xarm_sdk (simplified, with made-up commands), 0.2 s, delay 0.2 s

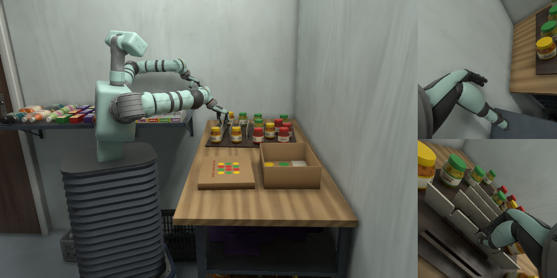R 596 82 63, 3 -2 -100, 86 -50 4, 0, tips 13 31 105, 18 43 106, 3 45 105. L 545 414 193, 0 0 -100, -94 -33 0, 81, tips 13 10 103, 18 -89 104, 3 -90 105. Base. Camera -49 -1532 546, 31 90 -31, 94 -34 -4
right.set_servo_cartesian([595.6, 81.7, 63.2, 177.8, 0.1, 59.9])
right.set_gripper_position(1)
right.move_thumb(12.6, 30.9, 104.7)
right.move_index(17.7, 42.5, 105.5)
right.move_middle(3.2, 44.6, 104.8)
left.set_servo_cartesian([544.8, 414.4, 192.8, -179.9, -0.1, -70.6])
left.set_gripper_position(850)
left.move_thumb(12.7, 10.3, 103.3)
left.move_index(17.8, -89.0, 104.3)
left.move_middle(3.5, -89.5, 105.2)
base.move(0.0, 0.0, 0.0)

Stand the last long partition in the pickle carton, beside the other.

right.set_servo_cartesian([595.4, 78.7, 132.6, 177.8, 0.1, 59.9])
right.set_gripper_position(0)
right.move_thumb(13.7, 39.0, 103.0)
right.move_index(17.6, 39.3, 104.8)
right.move_middle(3.2, 41.7, 104.5)
left.set_servo_cartesian([544.5, 414.5, 193.0, -179.8, -0.1, -70.6])
